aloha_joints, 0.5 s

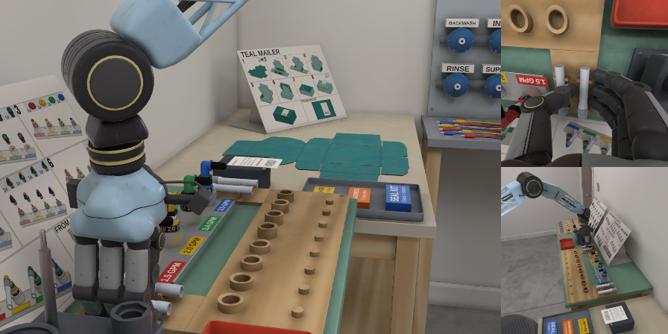R joints 0 64 9 67 -19 54 -52, 887 39 27, -5 -13 -99, 36 92 -14, 23, tips 0 -24 176, 30 22 178, 0 22 178, -30 21 178. Torso joints 602. Camera 844 692 375, -14 -95 -28, -99 15 0
[-0.005, 1.113, 0.155, 1.173, -0.325, 0.948, -0.914, 0.15, 0.000, -0.024, 0.176, 0.030, 0.022, 0.178, 0.000, 0.022, 0.178, -0.030, 0.021, 0.178, 0.602]

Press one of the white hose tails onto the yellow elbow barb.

[-0.004, 1.113, 0.155, 1.173, -0.325, 0.948, -0.914, 0.07, 0.000, -0.017, 0.176, 0.030, 0.013, 0.178, 0.000, 0.015, 0.178, -0.030, 0.012, 0.178, 0.602]
